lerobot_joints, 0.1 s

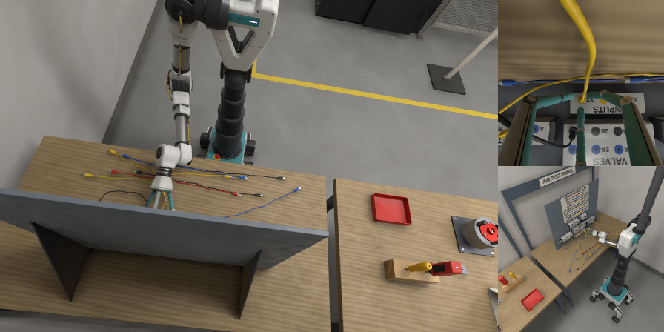R joints -1 7 -13 91 -28 -21 -23, 674 -220 849, 94 1 -34, 16 87 47, 30, tips 0 -22 200, 18 10 200, -19 10 201. Torso joints 457. Base. Camera 911 23 1964, -45 7 -89, -10 99 13
{"j1.pos": -1.5, "j2.pos": 7.2, "j3.pos": -12.9, "j4.pos": 90.5, "j5.pos": -27.6, "j6.pos": -21.0, "j7.pos": -23.5, "grip.pos": 17, "thumb_x.pos": 0.0, "thumb_y.pos": -22.4, "thumb_z.pos": 199.6, "index_x.pos": 17.8, "index_y.pos": 10.5, "index_z.pos": 200.3, "middle_x.pos": -18.9, "middle_y.pos": 10.4, "middle_z.pos": 200.7, "t1.pos": 456.7, "forward.pos": 0.0, "left.pos": 0.0, "turn_left.pos": 0.0}

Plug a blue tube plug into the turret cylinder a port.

{"j1.pos": -6.4, "j2.pos": 8.7, "j3.pos": -13.4, "j4.pos": 97.3, "j5.pos": -27.4, "j6.pos": -23.3, "j7.pos": -23.2, "grip.pos": 15, "thumb_x.pos": 0.0, "thumb_y.pos": -19.0, "thumb_z.pos": 199.5, "index_x.pos": 17.0, "index_y.pos": 10.2, "index_z.pos": 199.6, "middle_x.pos": -16.9, "middle_y.pos": 9.7, "middle_z.pos": 199.5, "t1.pos": 456.7, "forward.pos": 0.0, "left.pos": 0.0, "turn_left.pos": 0.0}
